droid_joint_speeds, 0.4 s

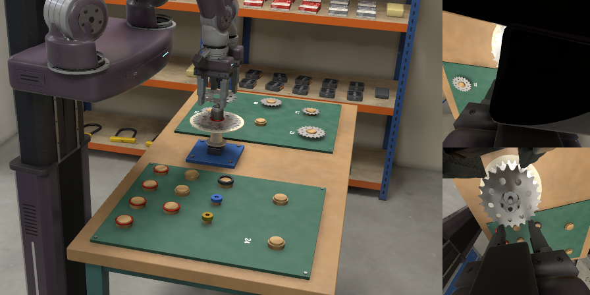R joints -63 40 23 90 -3 28 -26, 246 170 177, 1 -4 -100, 100 3 0, 50. L joints 29 12 48 125 -16 -5 -101, 241 284 176, 2 -2 -100, -100 -4 -2, 49. Torso joints 911. Base. Camera 757 -1353 793, -27 86 -42, 95 32 4

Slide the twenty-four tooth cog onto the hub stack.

[-0.03, 0.05, -0.01, -0.04, -0.05, 0.05, 0.17, 0.49, 0.05, 0.17, -0.13, 0.04, -0.23, -0.08, 0.10, 0.49, 0.000, 0.000, 0.000, 0.000]
